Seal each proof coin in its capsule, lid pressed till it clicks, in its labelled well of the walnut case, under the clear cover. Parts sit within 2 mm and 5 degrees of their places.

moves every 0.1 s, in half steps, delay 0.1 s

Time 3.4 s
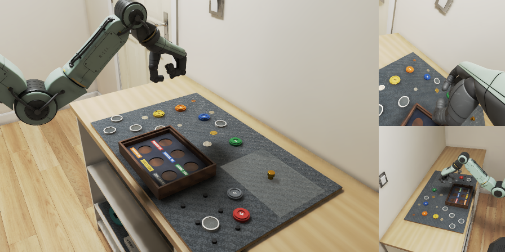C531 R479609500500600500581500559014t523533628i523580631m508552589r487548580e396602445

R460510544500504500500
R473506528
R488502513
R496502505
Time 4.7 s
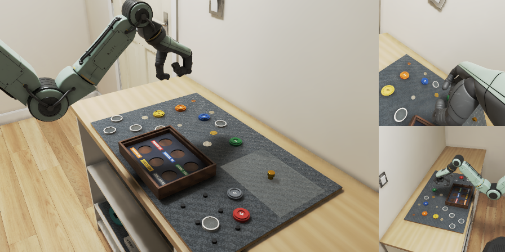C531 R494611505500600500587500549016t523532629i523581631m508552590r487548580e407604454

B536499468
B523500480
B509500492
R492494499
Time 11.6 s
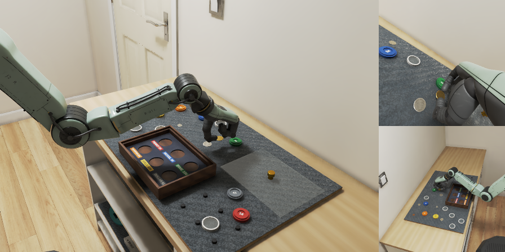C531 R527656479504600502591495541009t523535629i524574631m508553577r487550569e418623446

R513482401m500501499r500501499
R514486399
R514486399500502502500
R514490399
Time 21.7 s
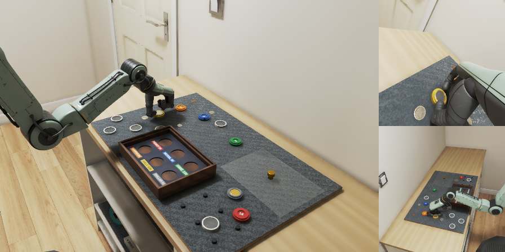C531 R470662539502600503564496577018t522530629i523582630m508553586r487549576e391631457

R498498500
R496492498500498500500
R490486497500496500500r500500501
R475486491500488500500
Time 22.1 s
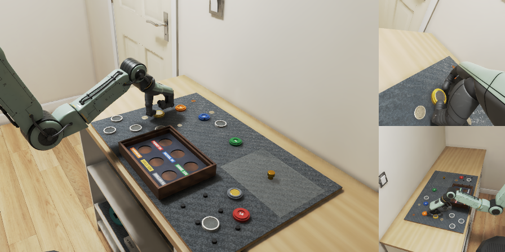C531 R469661539503600504563496577017t522530629i523582630m508552589r487548579e391632457

R459490485500480500500t500502500i500498500
R452494482500478500500t500502499
R454498483500478500500t500501500i500499500
R467504488500484500500t500501499i500499499
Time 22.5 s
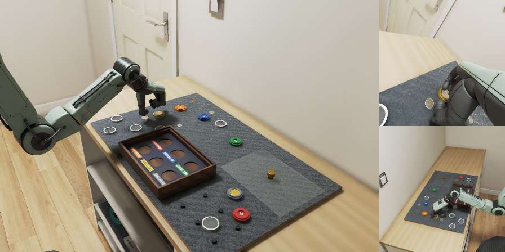C531 R459659535503600504550495587015t522532628i523580630m508552589r487548580e386634452

R483508494500492502500t500501500i500500501
R492506497500496502500t500500501i500500501
Rt500500501
Ri500500499
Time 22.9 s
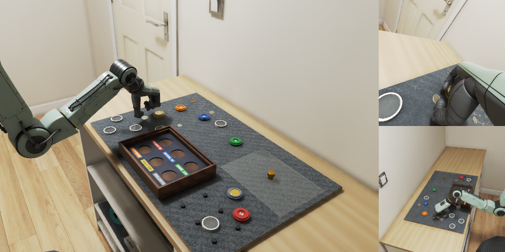C531 R457660534502600504546495589015t522533629i523580631m508552589r487548580e384634451

hold
hold
R500508502
R500514502
R500516500
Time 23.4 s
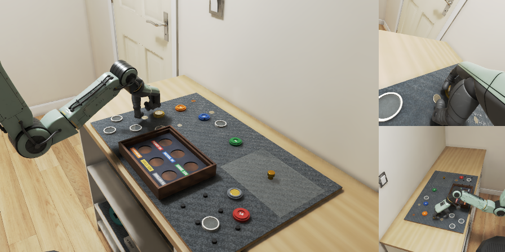C531 R457662535502600504546496589015t522533629i523580630m508552589r487548580e384634451

R500516500
R500518500
R500520500t500502499i500499500
R498514500t500505499i500496500
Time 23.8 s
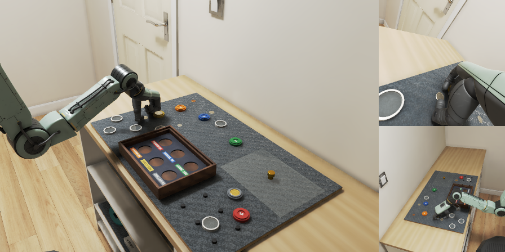C531 R457666535502600504546496589014t522533629i523580630m508552589r487548580e383634450

hold
R500506500i500496500
R502506502i501496501
Ri500496501
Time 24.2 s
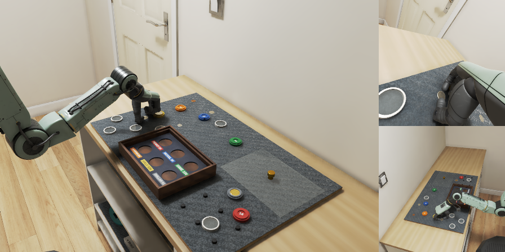C531 R457666534502600504546495589009t522536628i524576630m508552589r487548580e383634450

Ri500495500
Ri500498500
Ri500498499r500500499
Rt501503499i501496498m500500497r500500497
Rt501505498i501495497m500500496r500500496
R500504500i501495498r500500496
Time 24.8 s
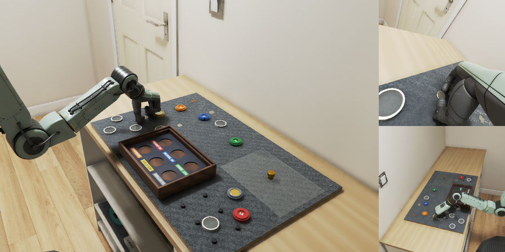C531 R457666535502600504546495588007t522537628i524574630m508552587r487548577e383634450

R500498500i501494498m500500496r500500497
R500486500m500500496r500500497
R508466503500502500500m500500496r500500497
R517452508500508500500t500503499i500497498m500500496r500501497
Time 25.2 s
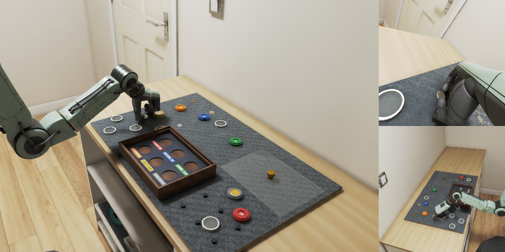C531 R457663535502600504547495588007t522537628i524573631m508552582r487548573e384634451

R540454521500516500500t500502499i500497499
R563462533498524500500m500501499r500502499
R576480539498530500500
R580496541500532500500
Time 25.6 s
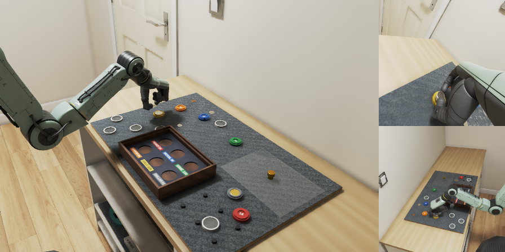C531 R470655541502600503561496579008t522537628i524573631m508553579r487550571e394630460

R580508539500532498500t500503499i501496498
R576514537500530498500t500504499m500500499r500500499
R565518534500526498500t500504498i501495497m500500498r500501498
R551518526500520498500t501505498m500500497
